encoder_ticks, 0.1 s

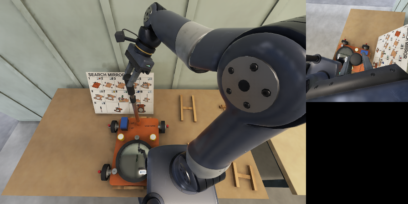R joints -21 13 87 35 87 78, 347 249 461, -29 50 -82, 87 50 -1, 31. Torso joints 575. Base. Head 0 57. Camera 10 153 828, 54 0 -84, 0 -100 0
1805,2195,3040,2443,3036,2931,31,575,0,0,2048,2048,2697

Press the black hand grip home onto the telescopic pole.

1805,2199,3062,2444,3010,2914,15,575,0,0,2048,2047,2697
